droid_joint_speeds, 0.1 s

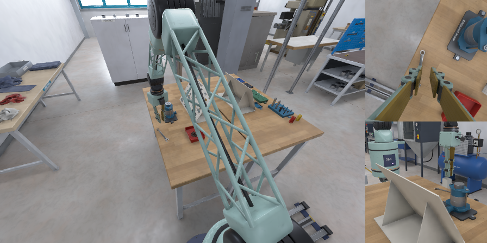R joints -4 52 89 -1 39 166, 899 59 143, 1 -1 -100, 32 -95 1, 24. Torso joints 281. Camera 58 182 858, 70 -25 -66, -34 -94 0

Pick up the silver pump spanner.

[-0.05, 0.16, 0.16, 0.03, -0.34, 0.10, 0.87, 0.000]
